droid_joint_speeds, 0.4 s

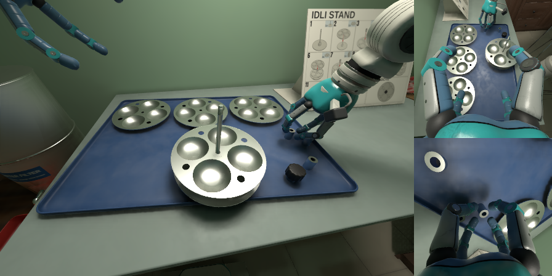R joints 53 70 -73 118 67 -56 58, 412 -259 37, 20 23 -95, 97 7 22, 28, tips 0 -21 123, 22 0 123, 0 21 123, -21 0 123. L joints 60 64 -52 108 -60 56 -92, 439 131 242, -2 -79 -62, -72 -42 56, 114, tips 0 64 123, 64 0 123, 0 -64 123, -64 0 123. Torso joints 487. Base. Head -6 42. Camera 160 -9 257, 74 -8 -67, -10 -99 0

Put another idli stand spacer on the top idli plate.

[-0.02, -0.03, -0.01, -0.03, -0.02, 0.01, 0.00, 0.90, 0.000, 0.015, 0.000, -0.011, 0.000, 0.000, 0.000, -0.013, 0.000, 0.016, 0.000, 0.000, 0.00, 0.00, 0.00, 0.00, 0.00, 0.00, 0.00, 0.10, 0.000, 0.000, 0.000, 0.000, 0.000, 0.000, 0.000, 0.000, 0.000, 0.000, 0.000, 0.000, 0.000, 0.000, 0.000, 0.000, 0.00, 0.00]
